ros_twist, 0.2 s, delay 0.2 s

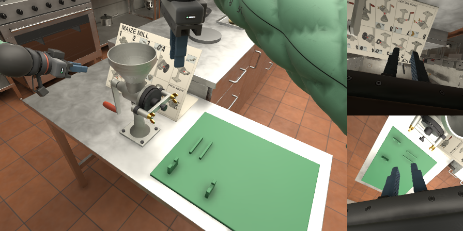R 637 -251 402, 4 3 -100, 70 71 5, 24. L 678 143 227, 86 -7 -50, 8 100 0, 24. Base. Camera 267 -444 620, 65 33 -69, 49 -87 4

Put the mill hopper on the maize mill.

finished: true
